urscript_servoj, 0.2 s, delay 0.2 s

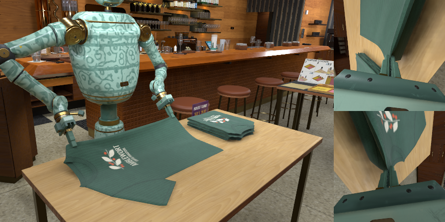R joints -25 75 -43 119 -19 -53 34, 249 -397 94, 66 -8 -75, 75 -9 66, 4. L joints -5 46 -49 121 4 -67 -8, 321 209 97, 64 -7 -76, -76 9 -65, 3. Torso joints 486. Base. Camera 1234 -978 597, -60 74 -30, 77 63 3
servoj([-0.4340, 1.3104, -0.7569, 2.0807, -0.3326, -0.9212, 0.5903]) # right
rq_move(246) # right
servoj([-0.0892, 0.7989, -0.8543, 2.1056, 0.0762, -1.1635, -0.1422]) # left
rq_move(247) # left
set_torso([0.486])
set_base([0.000, 0.000, 0.0000])

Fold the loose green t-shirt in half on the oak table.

servoj([-0.4719, 1.2013, -0.7659, 1.9701, -0.5326, -0.9107, 0.6747]) # right
rq_move(255) # right
servoj([-0.1618, 0.7741, -0.8661, 2.0108, -0.1706, -1.0201, -0.0627]) # left
rq_move(255) # left
